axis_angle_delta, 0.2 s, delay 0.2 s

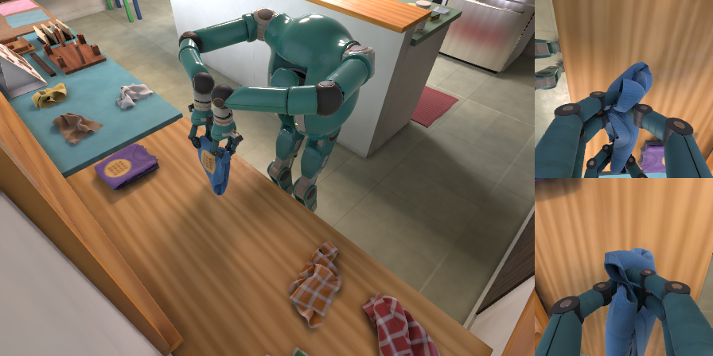R 527 -61 953, 26 6 -96, -97 -1 -26, 3, tips 0 -11 143, 12 8 145, -12 10 145. L 523 75 989, 7 -6 -100, 100 1 7, 1, tips 0 8 142, 12 -11 145, -12 -10 145. Base. Camera 973 759 1761, -46 -48 -74, -72 70 0

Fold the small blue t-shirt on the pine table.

right position: 1.3 0.0 -1.1; rotation: -0.15 0.73 0.66 0.3; gripper: 0.0; thumb: 0.0 2.4 -1.4; index: 0.0 -1.7 -0.8; middle: 0.0 -1.8 -0.8
left position: 0.8 0.0 -1.3; rotation: 0.45 -0.89 -0.05 0.2; gripper: 0.0; thumb: 0.0 -2.1 -1.2; index: 0.0 1.8 -0.8; middle: 0.0 1.8 -0.9
